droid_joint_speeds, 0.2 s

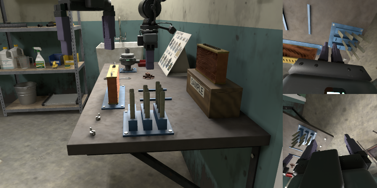R joints 16 -8 -32 86 7 -104 25, 463 2 315, 0 0 -100, 0 -100 0, 94. L joints 40 64 -87 103 -49 -28 -12, 297 354 194, 0 0 -100, 77 -64 0, 15. Torso joints 759. Base. Camera 903 -254 374, -69 64 -33, 68 73 -2

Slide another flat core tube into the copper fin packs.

[0.00, 0.00, 0.00, 0.00, 0.00, 0.00, 0.00, 0.00, 0.12, -0.38, 0.09, -0.55, -0.14, 0.16, -0.10, 0.84, 0.000, 0.000, 0.000, 0.00]
